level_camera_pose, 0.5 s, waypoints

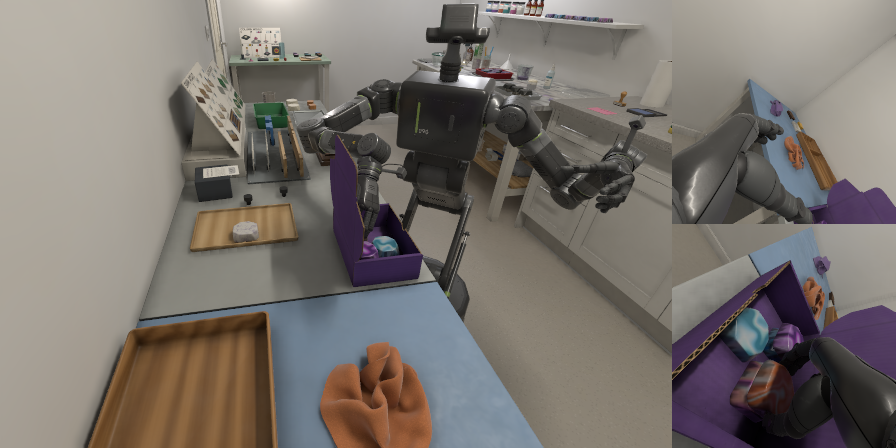R 60 537 811, -43 90 -11, 20 -2 -98, 60, tips 15 8 124, 23 84 125, 6 82 125, -10 43 56, -22 42 51. L 552 342 716, -99 6 -16, -16 -2 99, 96, tips 15 12 123, 21 -106 124, 4 -106 125, -13 -107 122, -28 -104 102. Base. Camera 590, 1 54 84, 100 -1 0
R515634453457590489520498402060t500500500i500500500m500500500r500500500l500500500 L638585429401506484484498599096t500500500i500500500m500500500r500500500l500500500 B500500500

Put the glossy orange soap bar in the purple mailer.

R520620455457590490521498402072t500494500i500507500m500509500r500499502l501500500
